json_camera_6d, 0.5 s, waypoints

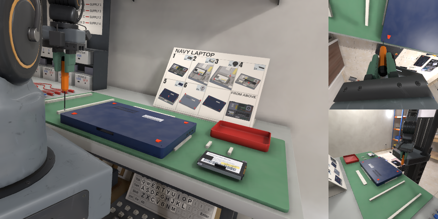R -280 -119 616, -12 96 27, 99 13 -3, 18. Base. Camera 257, 12 -96 -27
{"arm": {"position": [-0.280, -0.119, 0.616], "rotation": [0.068, -0.263, 0.962, 0.991, 0.131, -0.034], "gripper": 0.018}, "base": [0.000, 0.000, 0.000]}

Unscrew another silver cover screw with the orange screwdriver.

{"arm": {"position": [-0.253, -0.121, 0.635], "rotation": [0.651, -0.133, 0.747, 0.750, 0.264, -0.607], "gripper": 0.008}, "base": [0.000, 0.000, 0.000]}
